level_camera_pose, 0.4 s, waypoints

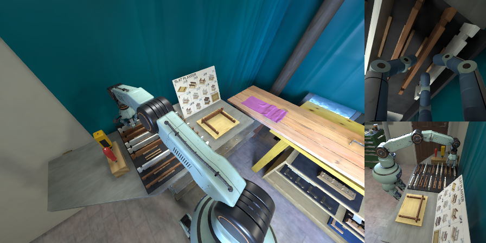R -334 607 540, 0 100 0, -59 0 81, 32, tips 0 -24 147, 20 12 147, -21 12 147. Base. Head -36 47. Camera 691, 0 73 68, 100 0 0
R416652385500600500441500581032t500500500i500500500m500500500 B500500500 E500500

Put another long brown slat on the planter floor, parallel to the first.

R417658385500600500441500581027t500504500i497498500m503498500
